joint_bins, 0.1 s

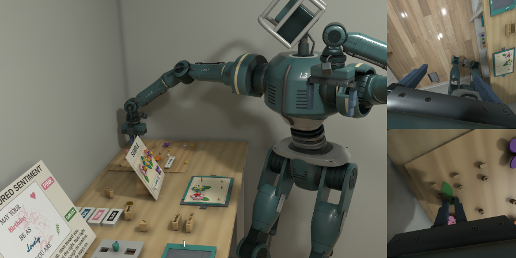R joints 18 90 -70 44 -48 55 99, 180 -770 18, 0 -2 -100, -38 92 -1, 14. L joints 124 59 -84 119 -56 111 -113, 318 240 408, 0 0 -100, 0 -100 0, 110. Torso joints 402. Base. Camera 1506 762 790, -71 -62 -33, -65 76 -4

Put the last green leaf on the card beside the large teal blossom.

128 132 128 133 128 128 130 24 128 129 128 128 128 128 128 255 128 128 128 128
